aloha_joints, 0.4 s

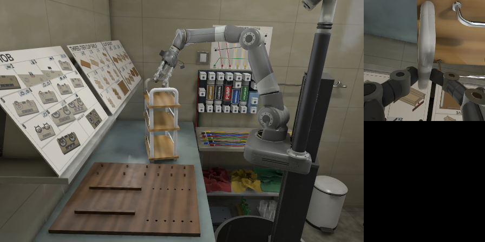R joints 28 20 18 77 -1 74 -164, 721 -54 399, 44 31 -84, -58 82 1, 12, tips 0 -20 175, 30 96 176, 0 16 178, -30 95 177. Torso joints 694. Camera 68 1226 647, 34 -88 -33, -93 -37 3
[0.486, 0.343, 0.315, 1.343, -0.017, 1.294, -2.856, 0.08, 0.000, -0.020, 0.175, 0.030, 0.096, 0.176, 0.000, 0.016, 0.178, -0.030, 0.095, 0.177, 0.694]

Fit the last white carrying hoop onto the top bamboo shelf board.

[0.485, 0.344, 0.314, 1.340, -0.021, 1.297, -2.854, 0.09, 0.000, -0.022, 0.175, 0.030, 0.096, 0.176, 0.000, 0.017, 0.178, -0.030, 0.095, 0.176, 0.694]
